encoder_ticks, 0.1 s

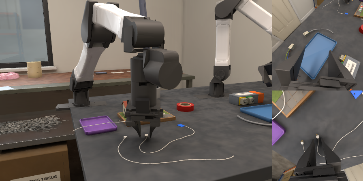R joints 21 50 58 74 89 37, 451 -122 16, -4 0 -100, 28 96 -1, 23. L joints -50 -1 131 53 37 66, 322 365 116, 60 -53 -60, -78 -55 -29, 75. Camera 976 -240 234, -96 18 -20, 18 98 -2
2281,2613,2709,2894,3060,2465,23,1476,2036,3534,2652,2470,2796,75

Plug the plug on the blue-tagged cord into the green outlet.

2284,2613,2716,2884,3058,2467,17,1476,2036,3534,2652,2470,2796,75
